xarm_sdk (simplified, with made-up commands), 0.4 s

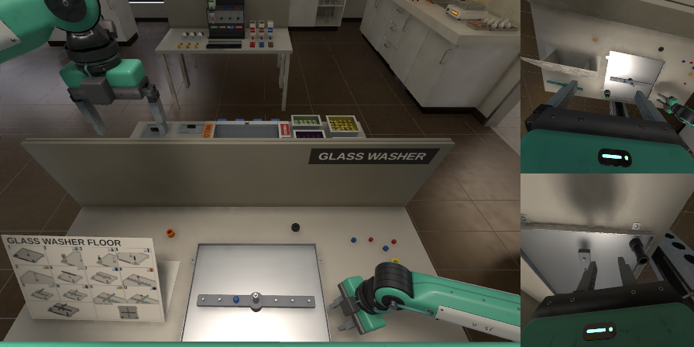R 273 -207 147, -9 33 -94, -97 -26 0, 40. L 505 248 584, 0 0 -100, 0 -100 0, 110. Base. Head 0 48. Camera 133 0 867, 67 0 -75, 0 -100 0
right.set_servo_cartesian([272.8, -206.7, 146.7, -179.9, 20.1, -74.8])
right.set_gripper_position(312)
left.set_servo_cartesian([505.2, 247.9, 583.6, -180.0, 0.1, 0.0])
left.set_gripper_position(850)
base.move(0.0, 0.0, 0.0)
head.move(0.1, 48.0)

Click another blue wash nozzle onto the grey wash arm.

right.set_servo_cartesian([240.1, -297.3, 120.1, -180.0, 20.1, -74.8])
left.set_servo_cartesian([505.3, 248.0, 583.5, -180.0, 0.1, 0.0])
base.move(-0.1, 0.1, 0.0)
